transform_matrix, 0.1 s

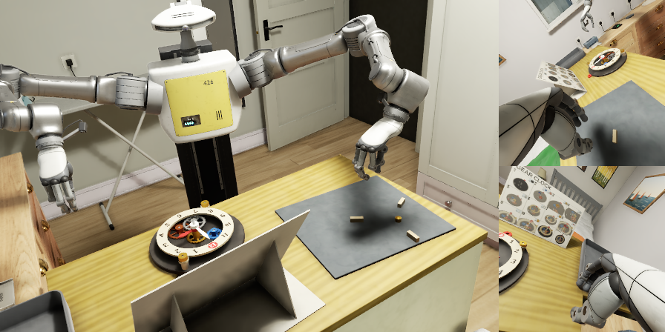R 522 -417 209, 0 1 -100, 100 0 0, 38, tips 14 23 134, 26 78 135, 7 78 136, -11 43 71. L 668 370 184, 0 0 -100, -28 96 0, 31, tips 15 -27 134, 25 -74 136, 6 -74 135, -11 -44 71. Base. Camera 1544 -124 762, -86 17 -48, 25 96 -11
right matrix: -0.005 1.000 0.003 0.522 1.000 0.005 0.005 -0.417 0.005 0.003 -1.000 0.209; gripper: 0.038; thumb: 0.014 0.023 0.134; index: 0.026 0.078 0.135; middle: 0.007 0.078 0.136; ring: -0.011 0.043 0.071
left matrix: -0.961 -0.276 -0.002 0.668 -0.276 0.961 -0.001 0.370 0.002 0.000 -1.000 0.184; gripper: 0.031; thumb: 0.015 -0.027 0.134; index: 0.025 -0.074 0.136; middle: 0.006 -0.074 0.135; ring: -0.011 -0.044 0.071
base: 0.000 0.000 0.000

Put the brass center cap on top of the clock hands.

right matrix: -0.003 1.000 0.004 0.522 1.000 0.003 0.005 -0.417 0.005 0.004 -1.000 0.209; middle: 0.007 0.079 0.136; ring: -0.011 0.043 0.070
left matrix: -0.903 -0.431 -0.003 0.675 -0.431 0.903 -0.001 0.398 0.003 0.000 -1.000 0.176; thumb: 0.014 -0.028 0.134; ring: -0.011 -0.044 0.070
